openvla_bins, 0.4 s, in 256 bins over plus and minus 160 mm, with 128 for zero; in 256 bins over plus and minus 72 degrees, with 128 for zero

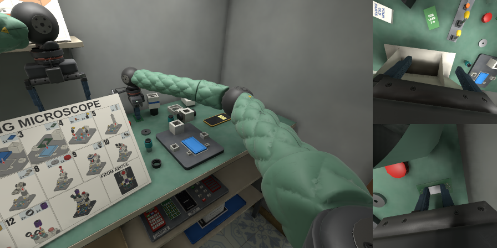R -257 -44 945, 0 85 53, -46 -47 75, 27. L -355 -59 532, -1 86 52, 82 -29 49, 110. Base. Camera 1290, 1 -85 -52

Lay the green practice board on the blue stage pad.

129 123 124 128 128 128 49 128 128 128 128 128 128 255 128 128 128
